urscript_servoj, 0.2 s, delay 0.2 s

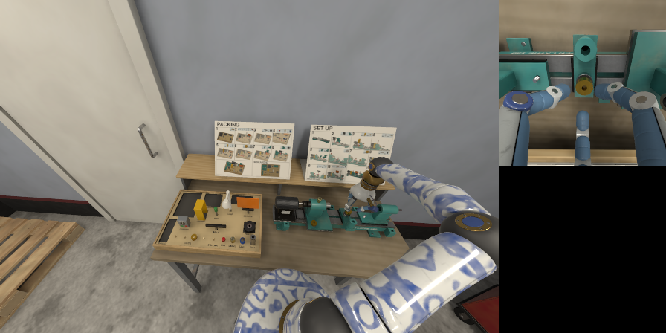R joints 69 59 62 85 -54 69 -59, 508 -292 152, 0 0 -100, 51 86 0, 36, tips 0 -26 146, 22 13 146, -23 13 146. Torso joints 581. Base. Head 4 42. Camera 24 156 813, 74 5 -67, 7 -100 0
servoj([1.2028, 1.0301, 1.0742, 1.4788, -0.9457, 1.2009, -1.0232])
rq_move(190)
set_thumb([0.000, -0.026, 0.146])
set_index([0.022, 0.013, 0.146])
set_middle([-0.023, 0.013, 0.146])
set_torso([0.581])
set_base([0.000, 0.000, 0.0000])
set_head([0.0683, 0.7331])

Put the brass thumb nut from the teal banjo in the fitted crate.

servoj([1.1974, 1.0434, 1.0668, 1.4762, -0.9482, 1.1907, -1.0223])
rq_move(189)
set_thumb([0.000, -0.027, 0.146])
set_index([0.022, 0.012, 0.146])
set_middle([-0.024, 0.014, 0.147])
set_base([0.000, 0.000, 0.0001])
